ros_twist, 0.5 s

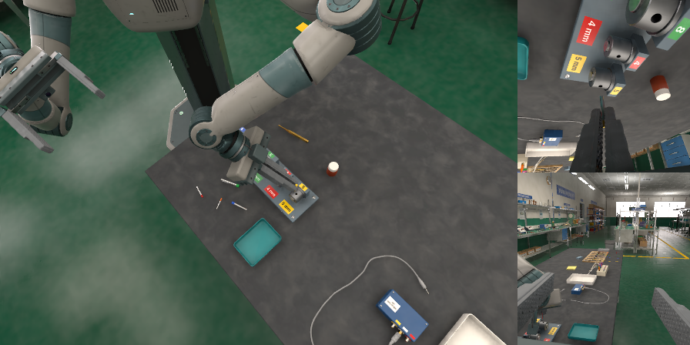R 573 -50 364, 65 76 -7, 75 -65 -14, 128. L 625 367 106, 25 68 -69, -94 35 0, 5. Camera 891 339 793, -40 -7 -91, 1 100 -8

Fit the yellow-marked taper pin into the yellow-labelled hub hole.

right_twist: {linear: {x: 0.000, y: -0.001, z: 0.000}, angular: {x: 0.00, y: 0.00, z: 0.00}}
right_gripper: {position: 0.128}
left_twist: {linear: {x: -0.001, y: 0.003, z: -0.013}, angular: {x: 0.05, y: -0.02, z: 0.00}}
left_gripper: {position: 0.000}
